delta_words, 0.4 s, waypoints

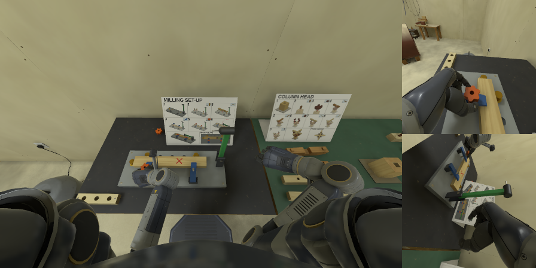R 271 514 239, 15 82 56, -96 0 26, 36, tips 15 11 124, 15 82 126, 6 43 74, -10 40 66, -21 39 59. L -280 644 248, -22 77 60, 94 1 33, 26, tips 16 -18 125, 15 -71 126, 7 -45 63, -10 -43 56, -22 -42 51. Base. Head 0 54. Camera 715, 0 81 58, 100 0 0

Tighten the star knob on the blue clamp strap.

R right 0 close 1t500500500i500500500m500500500r500500500l500500500 L away 2 tipnear 14 cw 9 open 11t499507500i500489500m500502507r500501504l500501504 B500500500
